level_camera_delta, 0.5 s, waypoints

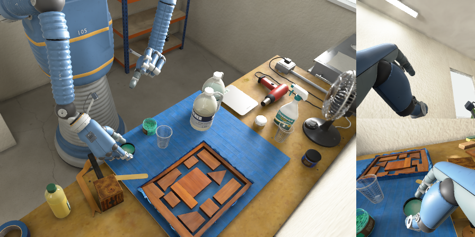R -132 1037 739, 56 77 30, 47 1 -88, 43, tips 27 28 198, 26 120 200, 11 72 102, -19 69 90. L -91 764 929, -30 15 -94, -39 88 26, 65, tips 27 -13 198, 27 -136 200, 11 -70 119, -18 -65 106. Camera 1090, 8 74 67, 99 -11 0

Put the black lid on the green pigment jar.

R499404512560485463485t501518497i502481497m500499500r500499500 L492504477500500500501t500501500i500500500m500500500r500500500
